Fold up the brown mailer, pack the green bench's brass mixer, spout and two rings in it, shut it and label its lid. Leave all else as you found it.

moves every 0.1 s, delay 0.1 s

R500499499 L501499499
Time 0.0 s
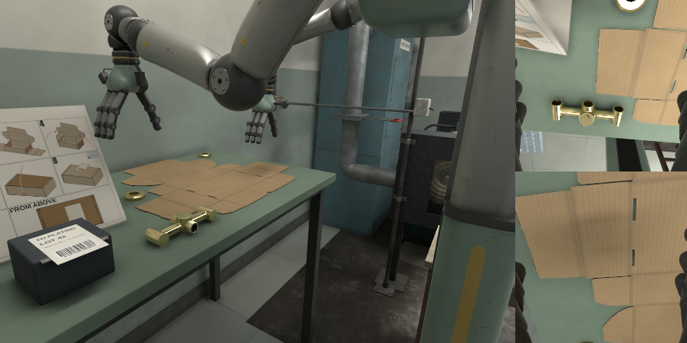C516 R507551535500600500447500415126t500425645i523574647m500574647r477574647e573448546 L425532444500600500553500585126t500576645i523426647m500426647r477426647e494503394

R495497484496500503500t500503500i500496500m500496500r500496500 L506502499502510503500t500496500i500504500m500504500r500504500
R487494461491500506500t500507500i500493500m500493500r500493500 L515505499504526508500t500492500i500508500m500508500r500508500
R483493446487500509500t500510500i500490500m500490500r500490500 L521507499505536512500t500490500i500510500m500510500r500510500
R482492443486500510500t500510500i500490500m500490500r500490500 L523507499504539513500t500490500i500510500m500510500r500510500
R487494458489500507500t500509499i500490499m500490499r500490499 L523509499502538514500t500491500i500510500m500510500r500510500
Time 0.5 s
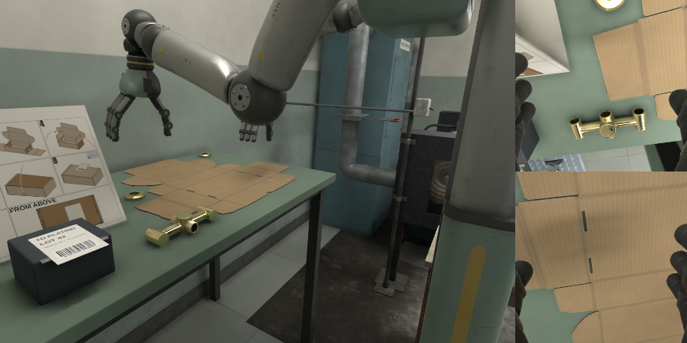C516 R500548512488597481448477418108t500436646i523561647m500561647r477561647e575452546 L434536445484598509589510545108t500564645i523438647m500438647r477438647e507511389

R493497481t500507499i500490499m500490499r500490499 L521509500500538515500t500492500i500510500m500510500r500510500
R498499496t500506500i500489500m500489500r500489500 L520509500499537516500t500494500i500511500m500511500r500511500
Rt500506500i500489500m500489500r500489500 L521509500498537517500t500494500i500511500m500511500r500511500
Rt500508500i500489500m500489500r500489500 L522509500496536518500t500493500i500511500m500511500r500511500
Rt500509500i500489500m500489500r500489500 L522508500495534519500t500492499i500511500m500511500r500511500
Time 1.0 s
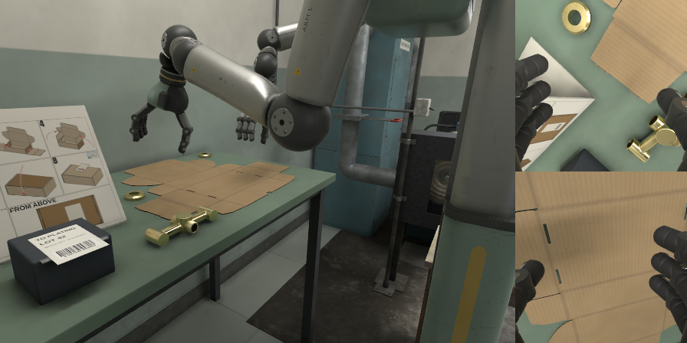C516 R498548510487597478449474418085t500444645i523547647m500547647r477547647e575453546 L443540446466592520591538483085t500556646i523453647m500453647r477453647e521518373

Rt500509500i500489500m500489500r500489500 L521508499494533519500t500491499i500512500m500512500r500512500
Rt500509500i500488500m500488500r500488500 L520509500492533520500t500491500i500512500m500512500r500512500
Rt500510500i500488500m500488500r500488500 L518509500492529518500t500490500i500512500m500512500r500512500
Rt500510500i500489500m500489500r500489500 L515507500493523515500t500490500i500511500m500511500r500511500
Rt500510500i500495500m500495500r500495500 L514505501494520514500t500490500i500505500m500505500r500505500e441464472
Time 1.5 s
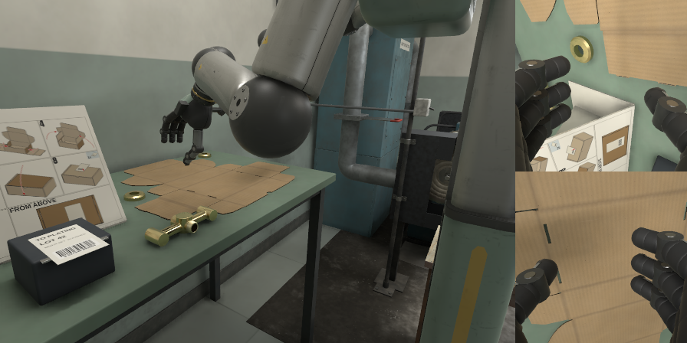C516 R498548510487597478449475418053t500458645i523529647m500529647r477529647e575453546 L454545448449580531546556431053t500542645i523471647m500471647r477471647e500509343

Rt500510500i500496500m500496500r500496500 L513505500494518514500t500490500i500505500m500505500r500505500e445461484
Rt500511500 L512505500493515513500t500489500e453463496
Rt500511499i500498500m500498500r500498500 L511505499493514512500t500489500e459466507
Rt500505499i500496500m500496500r500496500 L511505499493514512500t500495499i500503499m500503499r500503499e462467514
Ri500499500m500499500r500499500 L510505499494513511500t500499500i500500499m500500499r500500499e469471519
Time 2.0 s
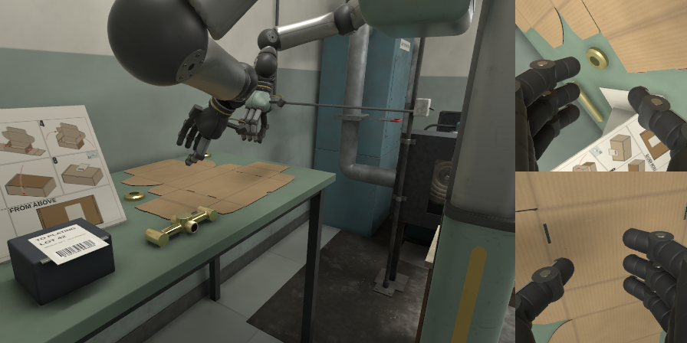C516 R499548510487597478449475418038t500470645i523525647m500525647r477525647e575453546 L459547448441573536513553416038t500530645i523475647m500475647r477475647e473488341

Rt500503500 L507504498496507506500t500497500
Rt500506499i500498499m500498499r500498499 Lt500494499i500502500m500502500r500502500
Rt500512497i500494498m500494498r500494498 Lt500488497i500505499m500505499r500505499
Rt500501500i500501500m500501500r500501500 Lt500499500i500499501m500499501r500499501
Rt500498501
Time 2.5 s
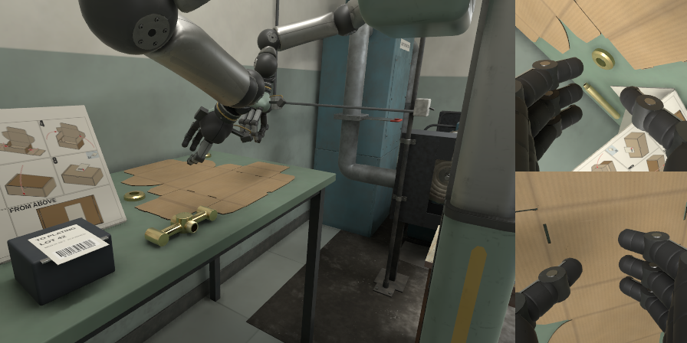C516 R498548510487597478449475418027t500477643i523522645m500522645r477522645e575453546 L460548448440571537506550413028t500523644i523478646m500478646r477478646e469484345

Li500497501m500497501r500497501
L502500498
R501499499
hold
L502499499
R501499499
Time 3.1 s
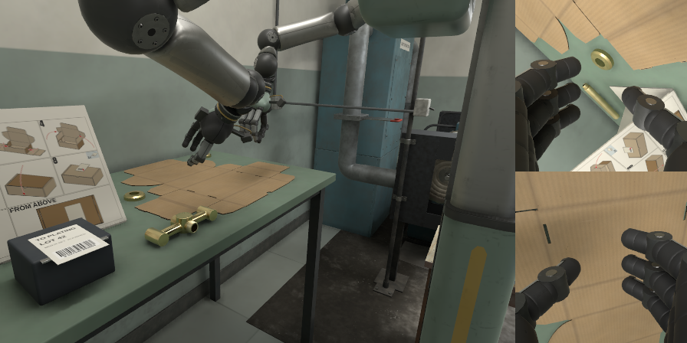C516 R499548510487597478449475418034t500473645i523525646m500525646r477525646e575453546 L461548448440571537506550413034t500527645i523475647m500475647r477475647e468483345

hold
Le497496501
Le491489505
L501500499e488485507
L502500499500501500500e489485508
Le490486509
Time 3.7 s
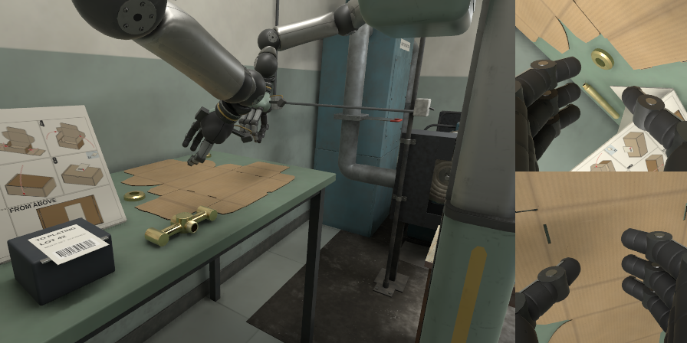C516 R499548510487597478449475418034t500473645i523525646m500525646r477525646e575453546 L461548448440571537505550414034t500527645i523475647m500475647r477475647e463476348

L502500498e491487510
Le492488511
Le493488514
L501500499e494489515
Le494488518
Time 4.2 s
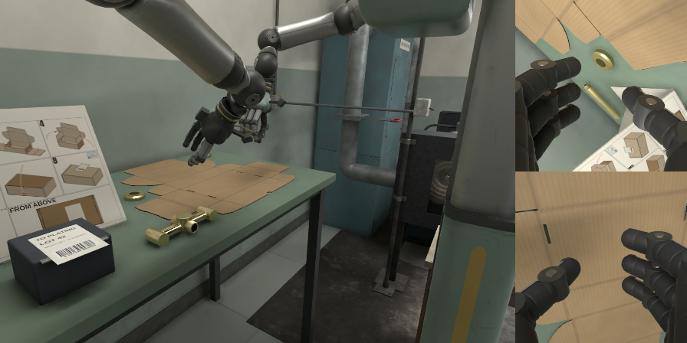C516 R499548510487597478449475418034t500473645i523525646m500525646r477525646e575453546 L461548448440570538504550414034t500527645i523475647m500475647r477475647e457467356

Le494486521
L500500498e495484524
Re498497499 Le495483526
L500500499499499500500e497483531
Le498481534
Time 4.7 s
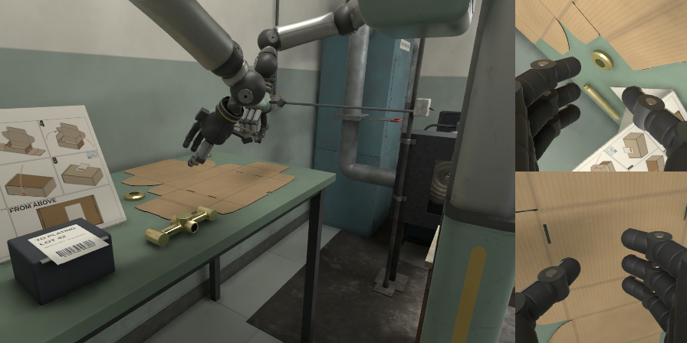C516 R499548510487597478449475418034t500473645i523525646m500525646r477525646e575452546 L461548448440570538504551414034t500527645i523475647m500475647r477475647e453457370

Le499476538
L500499498e501477533
Le501488517
hold
hold
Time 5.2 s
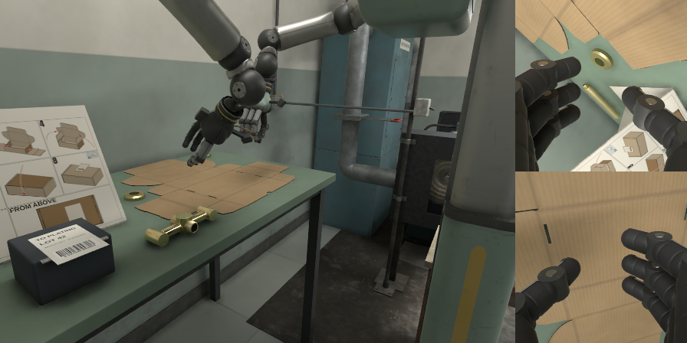C516 R499548510487597478449474418034t500473645i523525646m500525646r477525646e575452546 L461548448440571538505550414034t500527645i523475647m500475647r477475647e453449382

hold
hold
B504496500
B513486500
B524474499
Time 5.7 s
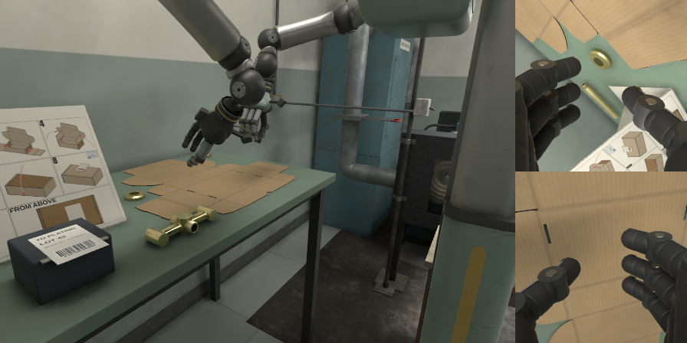C516 R498547511487597479449475418034t500473645i523525646m500525646r477525646e574452549 L461548449440571538505550414034t500527645i523475647m500475647r477475647e452449385

B532466499
B536462499
L501500503 B535462499
B530468499
B521477500
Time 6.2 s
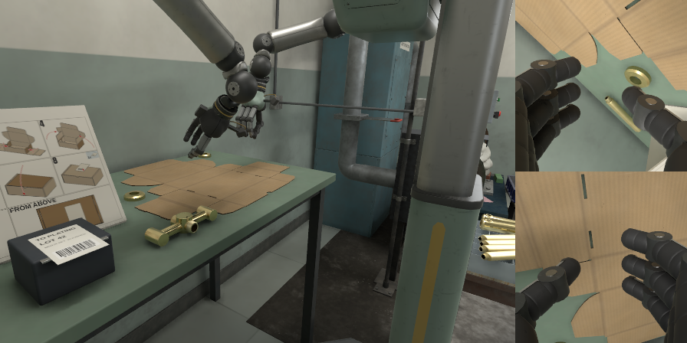C516 R493549539487597478448474418034t500473645i523525646m500525646r477525646e570452575 L455549477440571537505550413034t500527645i523475647m500475647r477475647e447449412

B509490500
hold
hold
hold
hold
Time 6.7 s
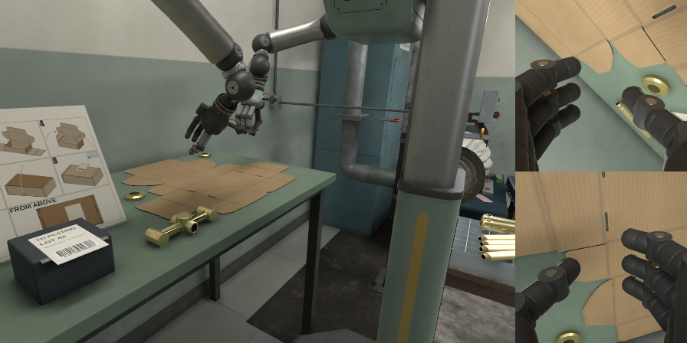C516 R493547542486597479448475418034t500473645i523525646m500525646r477525646e569452578 L455548479440570538505550414034t500527645i523475647m500475647r477475647e447449414

hold
hold
hold
hold
hold
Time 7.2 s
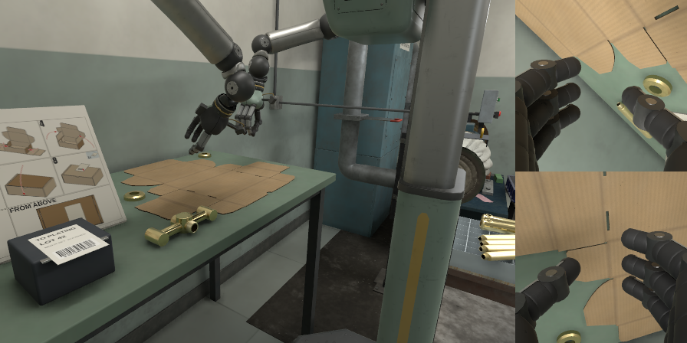C516 R493548543487597478448474418034t500473645i523525646m500525646r477525646e569452578 L455548481440571538505550413034t500527645i523475647m500475647r477475647e447449415

R498506507498500502500 L493505496496507498500
R494513517495500504500 L484510495492514495500e495453502
R494517522493500504500 L478510496491517494500e493462487
R493519524492500505500e500505498 L476513493491521493500e493483468
R491522527492500506500e497514495 L472516491491526492500e493496457
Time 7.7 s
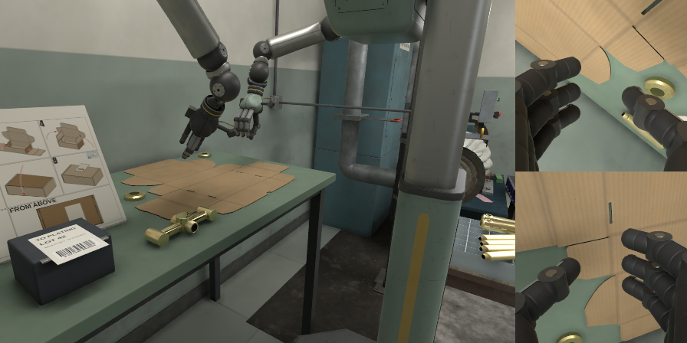C516 R490554550482594470450465421034t500473645i523525646m500525646r477525646e570455578 L448553479453579540490540409034t500527645i523475647m500475647r477475647e444435410

R489522529491500507500e493518492 L471517491493528492500e496507455
R491524528491500507500 L470518491494529492500e498513461
R495515519495500505500 L469518491496530493500e501520469
R498505507 L471517492498529493500e502522481
L482511493500519495500e502515492
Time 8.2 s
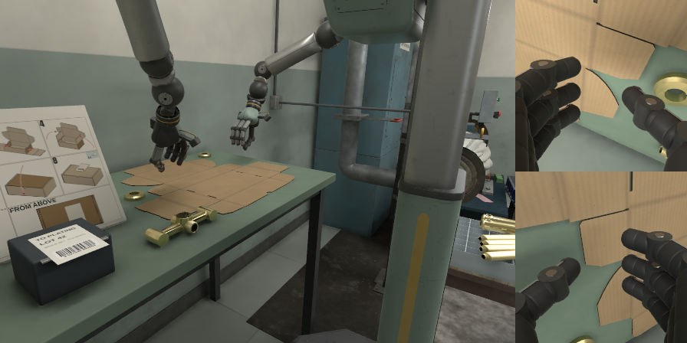C516 R485564563473587458454450426034t500473645i523525646m500525646r477525646e567461575 L432563475488588546448534421034t500527645i523475647m500475647r477475647e444442391

hold
hold
hold
hold
hold
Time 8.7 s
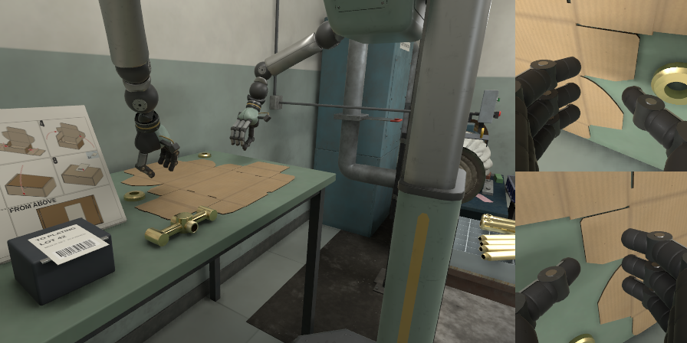C516 R485564563473587458454450426034t500473645i523525646m500525646r477525646e567461575 L429565473496588547441536428034t500527645i523475647m500475647r477475647e444444390

hold
L500499500
hold
hold
hold
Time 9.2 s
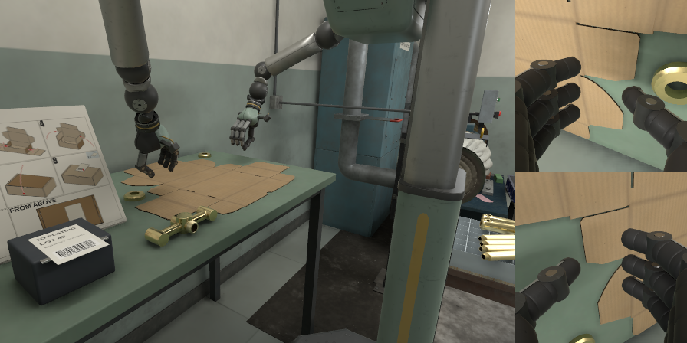C516 R485564563473587458454450426034t500473645i523525646m500525646r477525646e567461575 L429565474496588547441536428034t500527645i523475647m500475647r477475647e444444391

R500514499 L500514499499500499500e502516504
R500529499 L499528499498500497500e505530506
R500530499 L499529498498500497500e506532505
R499522500500500500500 L498522499499500498500e506525505
R501517499 L501517499e505520505
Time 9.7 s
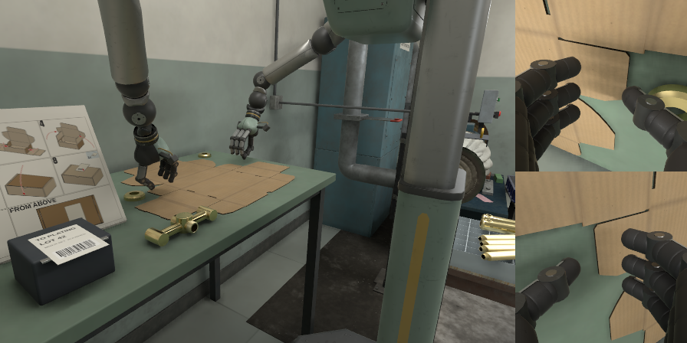C516 R484576563474587457454450427034t500473645i523525646m500525646r477525646e561468570 L428577473500589545443536427034t500527645i523475647m500475647r477475647e446455392

R502512499 L502511499e504514503
R502506499 L501506499e502509504
Le501506505
Rt500496501 Lt500503501
hold
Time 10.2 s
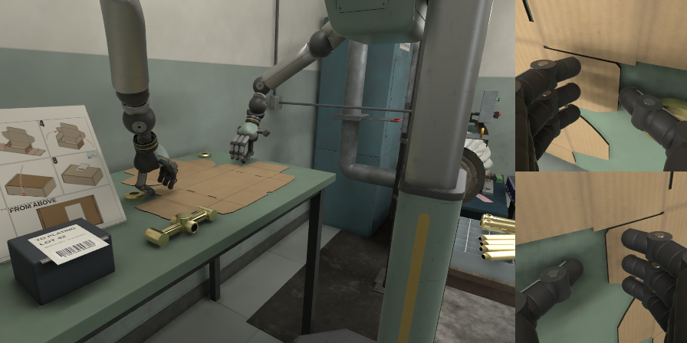C516 R484579563473587458454450426031t500476644i523525646m500525646r477525646e560469568 L428579473499589545442536427031t500524644i523475647m500475647r477475647e447458392

Rt500495502 L503503500t500505502
R502500497t500494502 L506500502501501498500
R504498496t500493502 L510498503503501497500t500506502
R504498496t500493502 L511498505505501496500t500505502
L511498506506502496500
R502500498 L510499506506502496500t500504501
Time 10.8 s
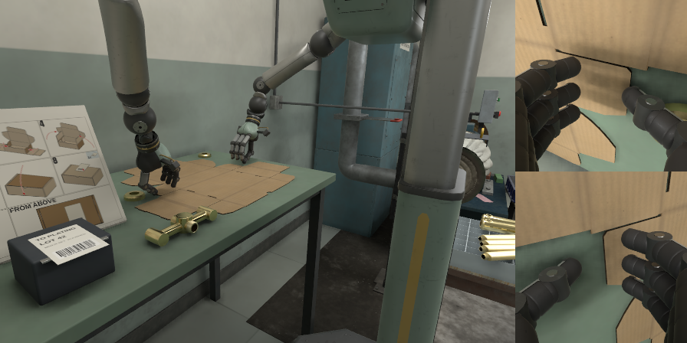C516 R485578562473587458454450426034t500474645i523525646m500525646r477525646e561469569 L431578475503587549443541429035t500528645i523475647m500475647r477475647e447459391

R501500497t500494501 L509500506506502496500
R500501495 L509501507t500502501
R498501493t500495501 L509501508
R497501490 L510501509t500501500
R496502490t500497501 L508502508t500501500
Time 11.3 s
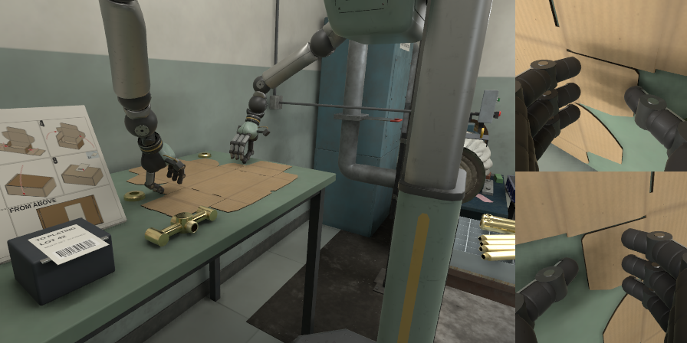C516 R484578561473587458454451426036t500471645i523525646m500525646r477525646e561469569 L434577479507584554443547433037t500529646i523475647m500475647r477475647e448461391

R497502492 L506502506t500499500
R497502493t500498501 L506501505
Rt500500501 L505502505
R498502494t500501501 Lt500496500
R499501495497500502500t500502501 L504501503502501498500t500495500
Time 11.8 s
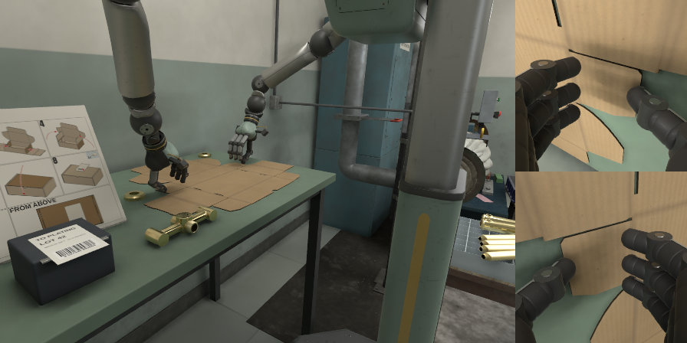C516 R483578560474588459453452426038t500469645i523525646m500525646r477525646e560469569 L435577480506584553443547432038t500531646i523475647m500475647r477475647e448461392

R499499496t500503501 L504498502503501497500t500494499
R500496496496499502500t500504500 L504495502504501497500
R500492496496499502500t500504500 L504491502t500492499
R499487495496500503500t500506499 L504486503504501498500
R498482494495500504500t500507499 L505482504505502497500t500491498
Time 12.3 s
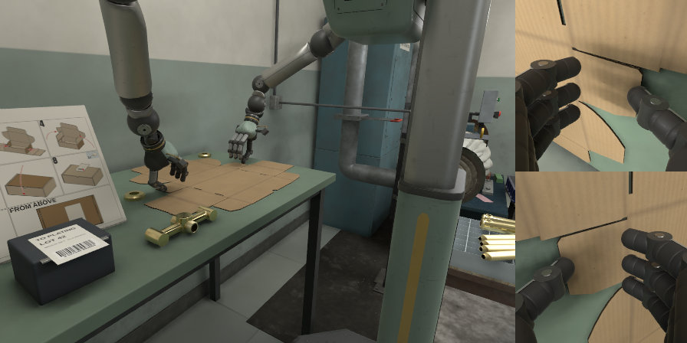C516 R483576559473585456454448428040t500467646i523525646m500525646r477525646e563468570 L435575480509583556444550434039t500532646i523475647m500475647r477475647e448460389

R497480492493500506500t500509498 L506480506507503495500t500490498
R495478490490499507500t500511498 L507478508510504493500t500489498
R493479487487499508500t500512498 L510479512513504492500t500488497
R490482484485499510500t500513497 L512482515514504490500t500488497
R488487481484499511500t500513497 L514486517516505489500t500488498e504513503
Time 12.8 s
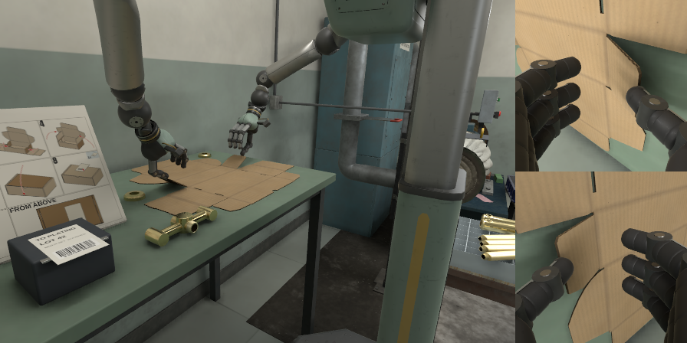C516 R482565558465575444460434437039t500469646i523525646m500525646r477525646e567467572 L437564482518572567446564445035t500528644i523475647m500475647r477475647e448459384

R489492482484500511500t500510498 L512493514516505489500
R492498485486500509500t500504500 L509497511513505491500t500499501
R494501488490500507500t500499502 L508500509510503494500t500503501
R495504488493500505500t500494503 L508504508507502496500t500505502
R495508488495500504500t500490504 L508507509505501497500t500506502
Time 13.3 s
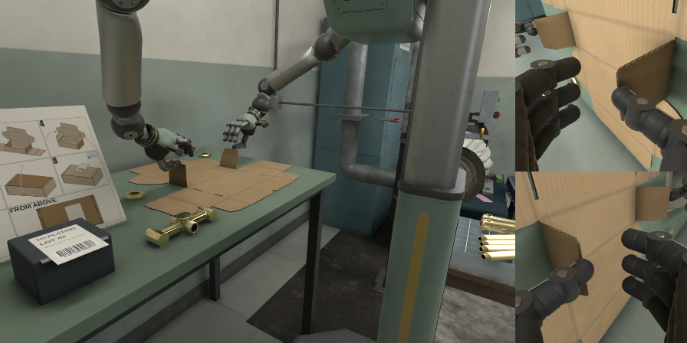C516 R477562550455553428472415455020t500487641i523525646m500525646r477525646e564474568 L442562490534551579453582467027t500520643i523475647m500475647r477475647e451468387

R492511484t500485504 L510508513t500507502
R490513481t500480506 L512508518t500506501
R489513480501500499500t500478506 L512508519498500501500t500506501
R488508481503500498500t500485502 L512509517497499502500
R491509482505500497500t500490501 L512510515496499503500t500504501
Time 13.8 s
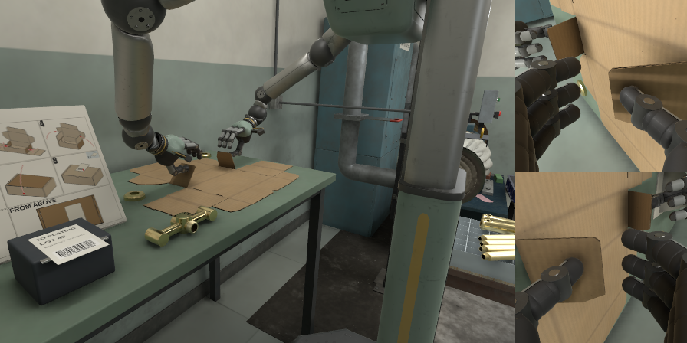C516 R472567541455552427473414456036t500471646i523525646m500525646r477525646e559478563 L447567498534550580454583468034t500526645i523475647m500475647r477475647e453473394

R492512484506500497500 L512513513495498504500t500503500
R493514487506500496500t500497500 L509514511494498504500
R496511492506500496500t500500501 L506511506494498504500t500501500
R501493500507500495500t500502500 L499493499491498503500
R507474509510500493500t500502500 L492474491488497503500e484465496
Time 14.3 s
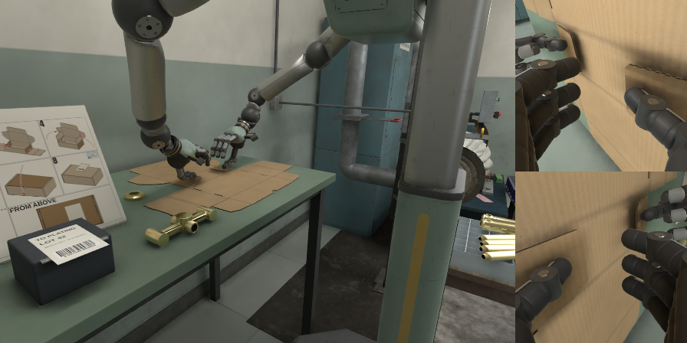C516 R468573535459562434467422447040t500467646i523525646m500525646r477525646e557478562 L451573504528560575450576458036t500529645i523475647m500475647r477475647e452472399

R511465519513500492500t500503499 L484465484484497504500t500499500
R513467525516500490500t500505499 L480467480480497504500
R512470529517500488500 L475470479478497504500t500498500
R510473529517500488500 L473473480478497504500
R507484518511500493500 L483483487485498503500
